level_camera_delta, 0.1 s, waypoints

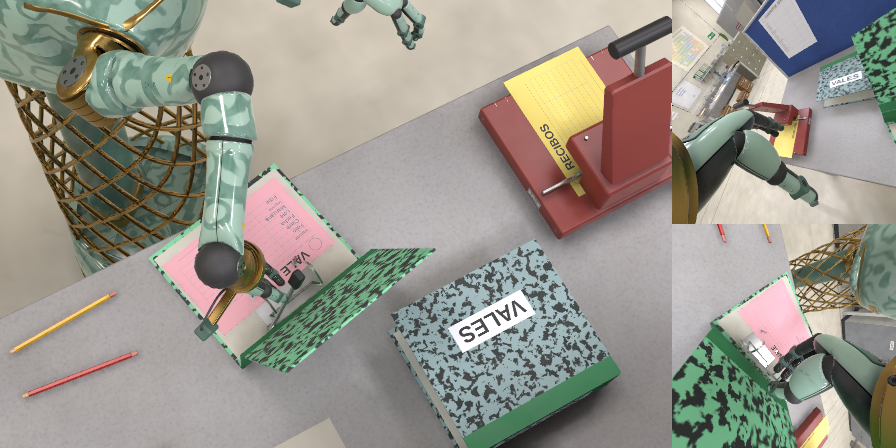R -9 1410 453, 64 75 -19, -40 53 74, 13, tips 13 26 104, 18 51 105, 3 52 105. L 109 1231 744, 0 100 0, -96 0 28, 81, tips 13 10 103, 18 -89 104, 3 -89 105. Camera 1565, 5 93 36, 100 -5 0

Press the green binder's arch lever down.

R535518530500500500488t500505500i500492500m500492500 L501500500
